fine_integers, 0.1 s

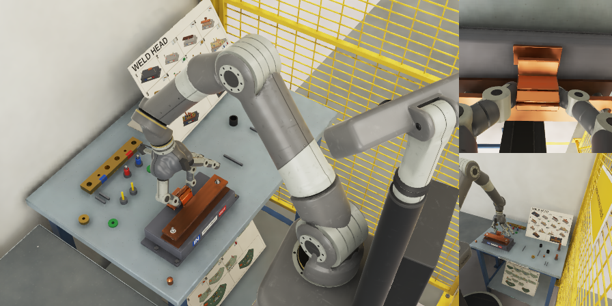R 499 -113 105, -23 0 -97, -15 -99 4, 26, tips 0 -26 174, 30 126 155, 0 23 176, -30 123 158. Camera -68 748 1446, 29 -59 -75, -90 -44 0
49906,-11345,10457,30924,-2463,-3591,2561,0,-2629,17447,3035,12610,15543,0,2262,17634,-3034,12265,15824

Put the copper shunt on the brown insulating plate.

49911,-11338,10447,30991,-2455,-3670,1088,0,-248,16414,3034,12602,15552,0,-1339,15878,-3034,12235,15849
